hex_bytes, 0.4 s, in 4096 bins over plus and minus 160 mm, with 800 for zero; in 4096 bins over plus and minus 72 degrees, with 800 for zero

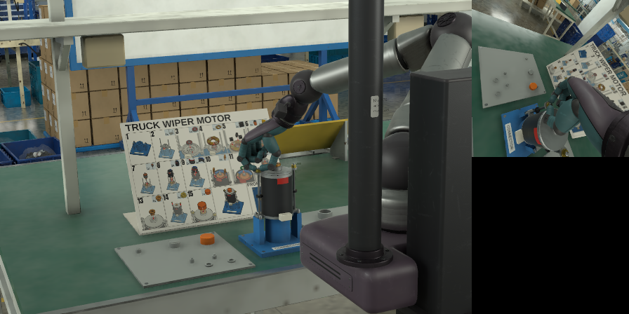R 38 484 1785, -1 100 0, -93 -1 38, 0, tips 17 36 105, 18 57 108, 6 44 74, -10 41 66, -21 40 59. Base. Camera 662, -1 24 97, 100 3 0

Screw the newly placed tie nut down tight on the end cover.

80A7F38048037EAB45FFF8228C577882975E7738018017C68017FF7D07FC8017D4800800800
